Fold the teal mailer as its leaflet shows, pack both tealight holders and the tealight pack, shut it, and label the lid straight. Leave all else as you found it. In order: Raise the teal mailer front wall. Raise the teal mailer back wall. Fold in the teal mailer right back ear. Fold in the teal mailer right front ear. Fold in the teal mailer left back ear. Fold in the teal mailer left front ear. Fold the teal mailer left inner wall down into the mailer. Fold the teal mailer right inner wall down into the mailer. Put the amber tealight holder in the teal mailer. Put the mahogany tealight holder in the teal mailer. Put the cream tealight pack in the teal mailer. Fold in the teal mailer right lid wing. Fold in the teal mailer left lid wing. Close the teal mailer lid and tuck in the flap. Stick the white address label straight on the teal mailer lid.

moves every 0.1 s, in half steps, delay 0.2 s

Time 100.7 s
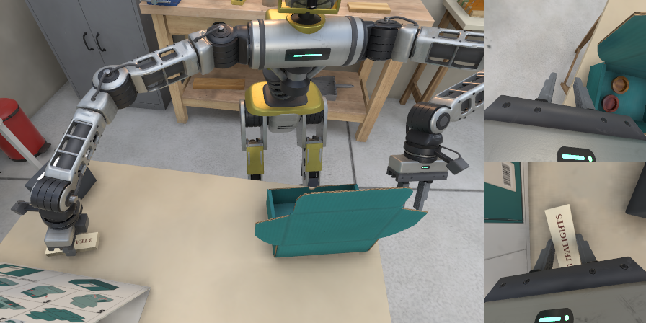C549 R394670325475597496483500599041e423601397 L600646337502588453400500494034e660584399

R531440507500492500500
R563452515500480500500
R592468524500472500500
R613480531500466500500
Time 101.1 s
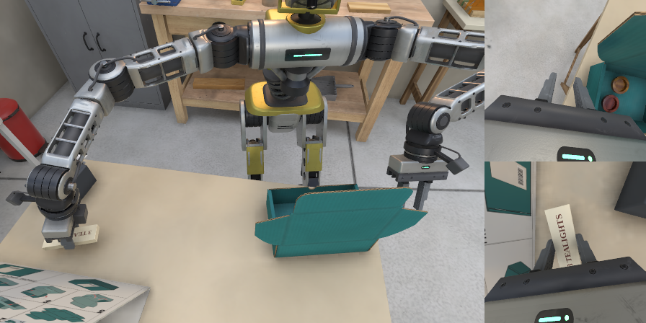C549 R401659327475597494477500597041e420597402 L600646337502588453400500494034e660584399

R621488532502462500500
R625488532502462498500
R625488532502462498500e495492508
R625488532502462500500e498492498
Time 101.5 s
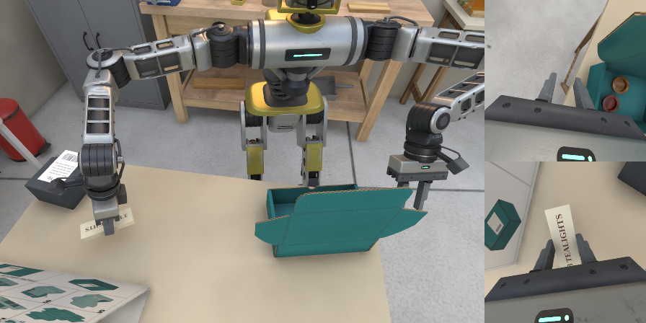C549 R426655334477596487452500588041e417596410 L600646337502588453400500494034e660584399

R625488530502462500500e503496486
R627488527502462498500e510498473
R628488521500460498500e517498458
R628488513500460500500e525498442
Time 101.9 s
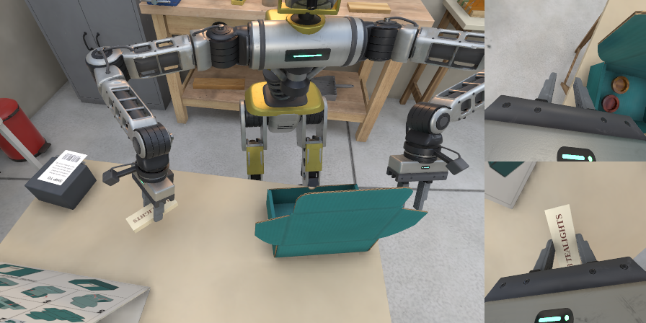C549 R453652340481597482429500570041e418595407 L600646337502588453400500494034e660585399

R629488503502462500500e536498427
R628486497502462498500e547496418
R628486491500462498500e557490419
R628486489500462500500
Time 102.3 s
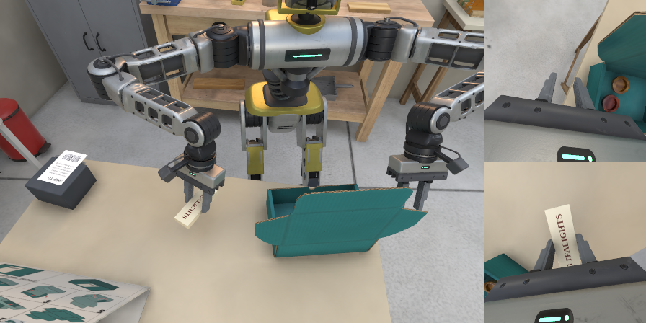C549 R481649341488597478412499547041e426594392 L600646337502588453400500494034e660585399

R627488487500462500500
R628488489500462498500
R628486489500462498500
R626488489500462498500
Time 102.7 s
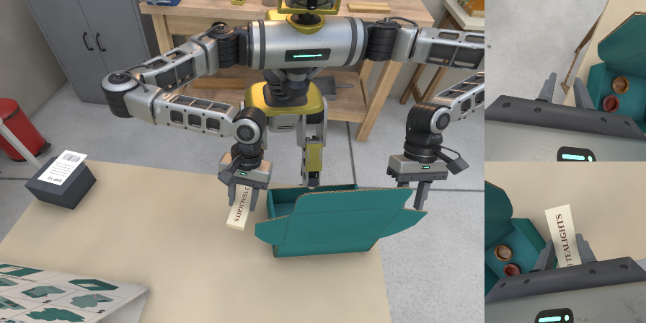C549 R508646339494597475402500520041e442593374 L600646337502588453400500494034e660585399

R610500491500468500500
R586520493500474500500
R548554496498484498500
R516584499
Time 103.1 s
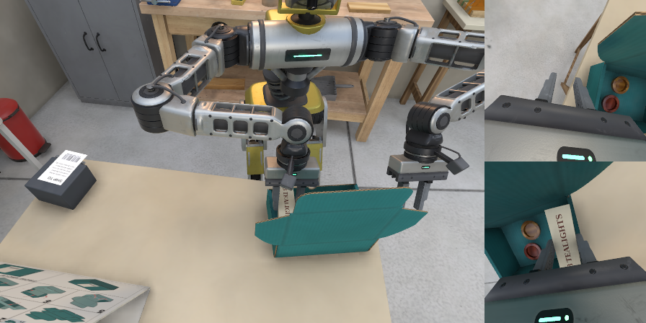C549 R532647337500597475400499496041e461593364 L600646337502588453400500494034e660585399

R502590500
R500578500
R498554500
R498534500500500500513
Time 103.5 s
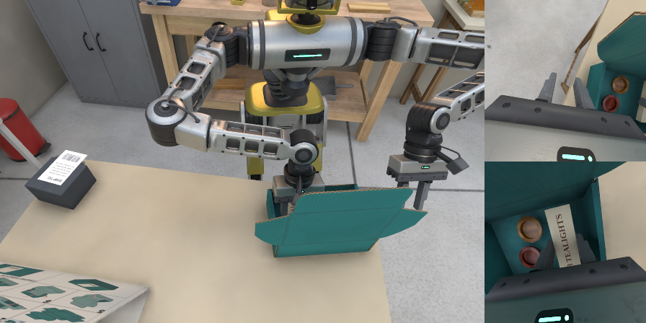C549 R534664337502597474400500493041e463602364 L600646337502588453400500494034e660585399

R500516500
hold
hold
hold
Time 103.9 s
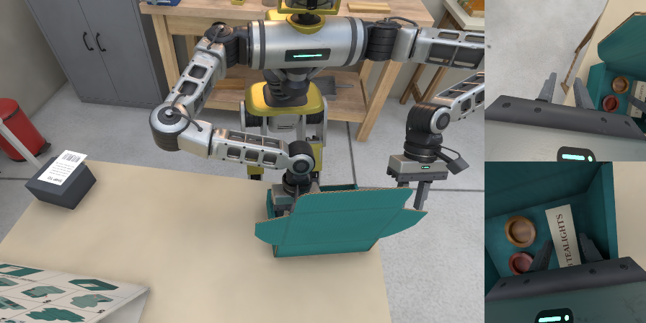C549 R534669337502597474400500493054e463604364 L600646337502588453400500494034e660585399

hold
R498472500 L470504499
R498440500 L439506495
R500408498 L413510493500498498500
R494396501500502500508 L405516494
R468418505498512494500 L427534488500498500500
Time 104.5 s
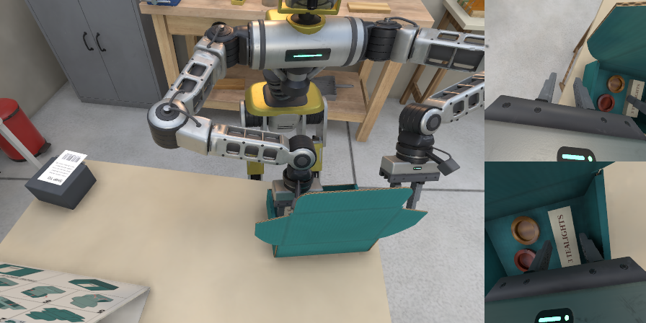C549 R534660337502597474400500493054e462599364 L592646336503588453400500494034e652584390

R441454509495524486500 L460552483
R414482507500540478500 L486556481
R402496504512550471500e391508569 L499548484500500502466
R409502496525554468500e409506568 L501530492
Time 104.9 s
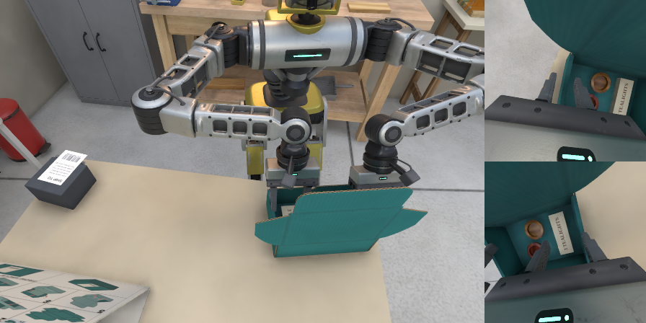C549 R525645338505596471400507506062e449594370 L579655333504588453400500493034e642589381

R427500486533552467500e440508553
R440500479540550469500
R450500474541550466500
R465496461539550467500
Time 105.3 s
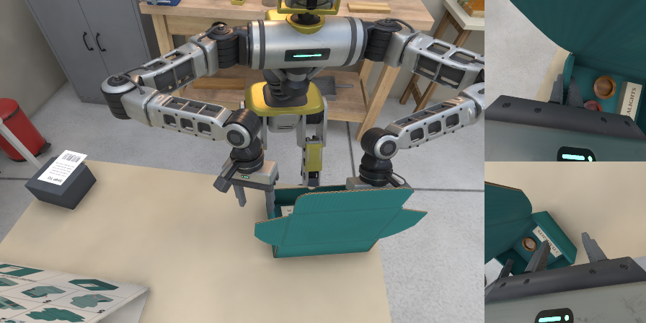C549 R507645337520597486415524547062e434596382 L579659331503588453400499493009e642591380

R478492450540550469500
R489488443540548469500
R495488440539548467500
R497486436539550467500
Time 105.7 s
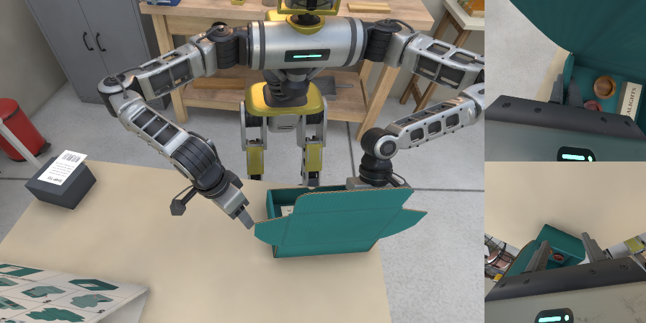C549 R500644328542591503446522581062e434599382 L579659331503588453400500493009e642591380

R496488434538548469500
R508486429532542473500
R522488426524532480500
R545486436511516489500
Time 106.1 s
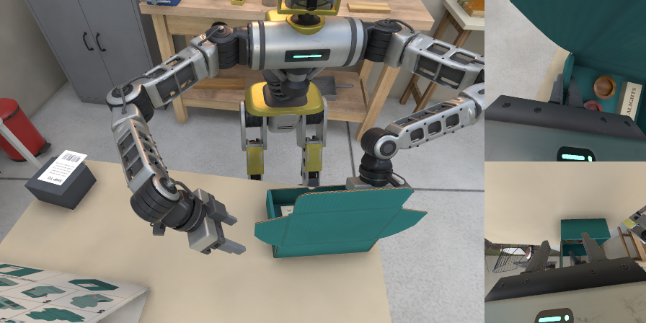C549 R499641314565576508482504598062e441602376 L579659331503588453400500493009e642591380

R559486457502506498500
R546488500
R521494540
R508496566
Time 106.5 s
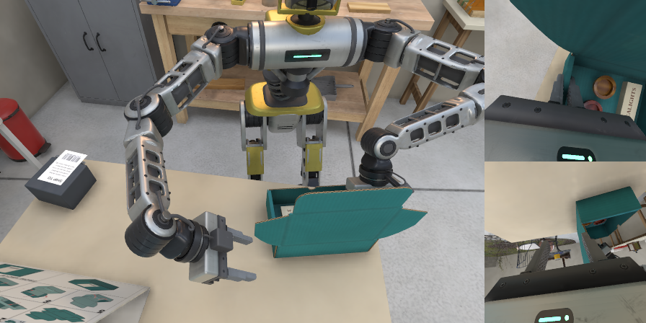C549 R509638303571570507493497600062e451602369 L579659331503588453400499493009e642591380

R514494571
R535490563e466490525 L502508500500500500500
R556486547e491492507 L502508500
R570482524e515492487
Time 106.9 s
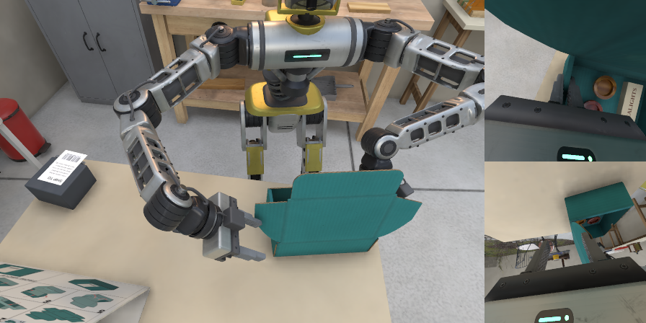C549 R512636316570571506494498600062e440602377 L578659331502588453400499494009e643591381

R573482504502498498500
R565484488502492500500
R553494482502488500460
R531498485500490500460
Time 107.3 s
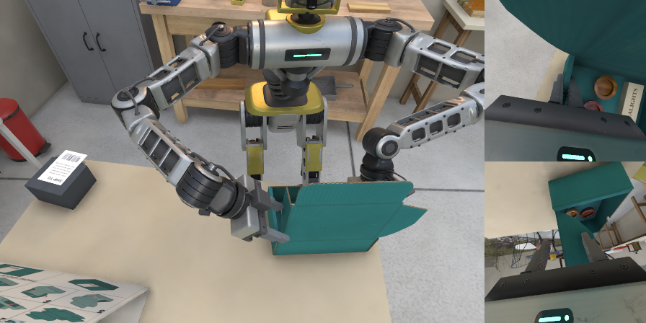C549 R527633321570571508492497600062e446600372 L579659331502588453400499493009e642591380

R511500493500498500460
R500500498500500500490
R500502500500500500491
R500500500500500498493
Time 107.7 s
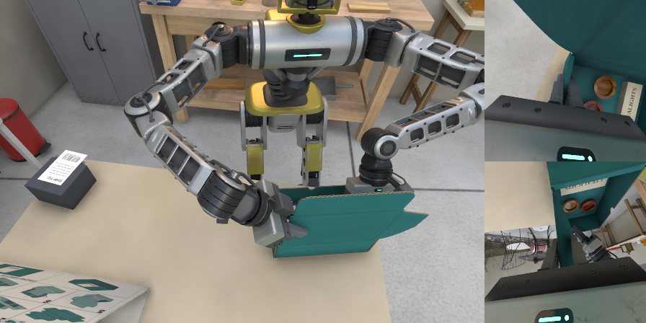C549 R532632318570571512486497599014e451600369 L579659331503588453400500493009e642591380

hold
R500500500500500500500
hold
hold
